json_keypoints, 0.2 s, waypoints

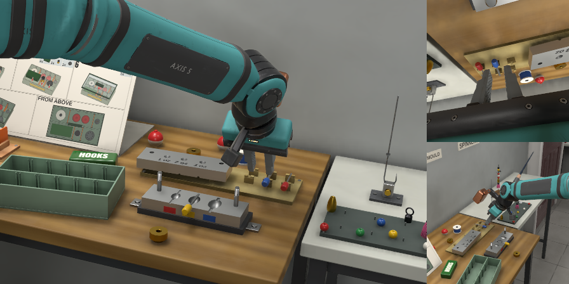R 755 -1 70, 50 20 -84, -37 93 0, 22. Camera -188 -631 581, 73 57 -39, 64 -77 6
{"arm": {"points": [695.9, -25.5, 171.0, 763.4, -21.1, 69.7, 747.6, 18.2, 69.7]}}

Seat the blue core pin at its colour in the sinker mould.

{"arm": {"points": [710.0, -27.5, 158.6, 777.0, -23.3, 56.9, 761.2, 16.0, 56.9]}}
